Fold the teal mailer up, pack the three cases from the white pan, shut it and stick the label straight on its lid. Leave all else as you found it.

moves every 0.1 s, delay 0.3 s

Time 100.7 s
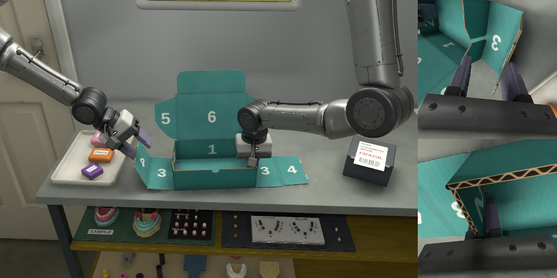C534 R528671468500600500400500495003e582590417 L456648463564577504424564496055e366558461

L529500502
L522503503
L515506502
L511507501
L511507501500500501500
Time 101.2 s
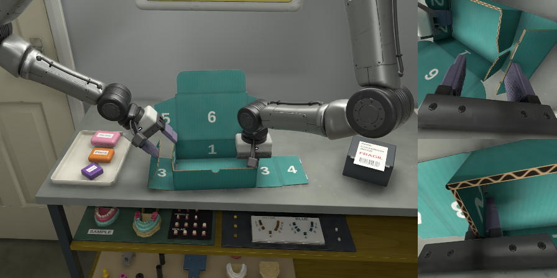C534 R528671468500600500400500495003e582590416 L470647464564577504424564496060e372566462

L510508501500500503500
L509509501500500505500
L506511501499500508500
L502513500499500510491
L499515500499500514500
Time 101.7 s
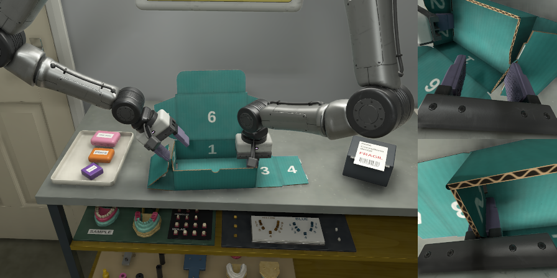C534 R528671468500600500400500495003e582590416 L477650464563578503422563496060e378572463

L497518499499500517500
L498520500499500518500
L499520500500500519497e522518504
L499522500500500519500
L499523500500500519500
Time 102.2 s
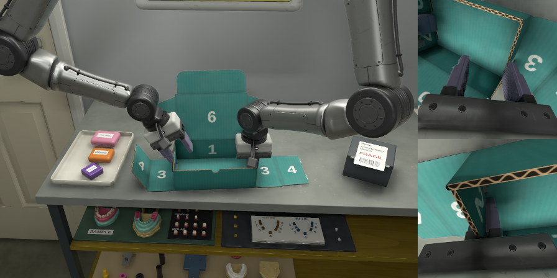C534 R528671468500600500400500495003e582590416 L478654464542591502410542495049e385579464

L497526499500500518500
L496530499501500516500
R501500500500500500500 L501500499500500499500
hold
hold
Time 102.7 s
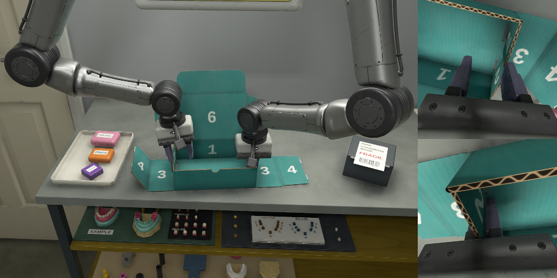C534 R528671468500600501400500495003e582590416 L478656464511599499401511495046e395586466

L501501501
hold
L498501500501500500488
L495499498501500504500
L491499494502500507474
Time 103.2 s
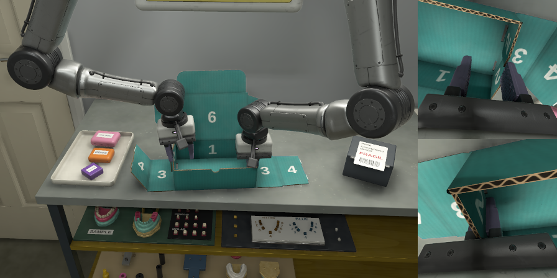C534 R528671468500600501400500495003e582590416 L479655464512599498401512495046e395586465

L489503483502500508500e502500493
L489509476501500506500
L493516478500500503500
L498521486
L501511497
